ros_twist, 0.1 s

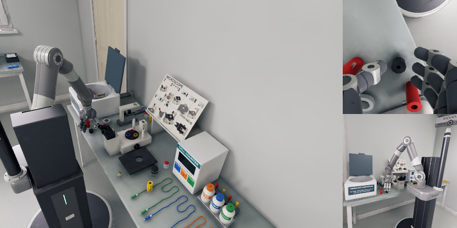R 299 -299 839, -1 0 -100, 50 87 0, 46, tips 0 -36 176, 30 33 178, 0 33 178, -30 33 178. Base. Camera -955 36 1844, 62 -55 -56, -60 -79 12

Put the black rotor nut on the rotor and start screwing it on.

twist: {linear: {x: 0.032, y: -0.028, z: -0.063}, angular: {x: 0.03, y: -0.03, z: 0.70}}
gripper: {position: 0.046}
thumb: {thumb_x: 0.000, thumb_y: 0.000, thumb_z: 0.000}
index: {index_x: 0.000, index_y: 0.000, index_z: 0.000}
middle: {middle_x: 0.000, middle_y: 0.000, middle_z: 0.000}
ring: {ring_x: 0.000, ring_y: 0.000, ring_z: 0.000}
cmd_vel: {linear: {x: 0.000, y: 0.000}, angular: {z: 0.00}}
